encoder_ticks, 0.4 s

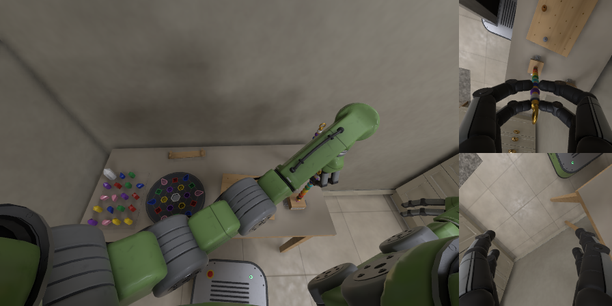R joints 63 4 80 23 129 136 6, 300 -634 219, 0 0 -100, 51 86 0, 126, tips 18 -74 147, 18 74 147, -18 74 147, -18 -74 147. L joints -54 40 34 43 68 -157 -39, 418 -265 276, 0 0 -100, 94 33 0, 6, tips 18 11 131, 18 -11 130, -18 -13 131, -18 12 131. Torso joints 781. Base. Camera 105 0 818, 58 4 -81, 6 -100 0
2768,2094,2956,2312,3513,3598,2121,126,18,-74,147,18,74,147,-18,74,147,-18,-74,147,1436,2503,2429,2537,2823,260,1607,6,18,11,131,18,-11,130,-18,-13,131,-18,12,131,781,0,0,2048

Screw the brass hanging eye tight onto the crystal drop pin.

2768,2094,2957,2311,3512,3598,2120,126,18,-74,147,18,74,147,-18,74,147,-18,-74,147,1447,2591,2254,2638,2858,218,1027,7,18,11,131,18,-11,130,-18,-5,127,-18,6,127,781,0,0,2048
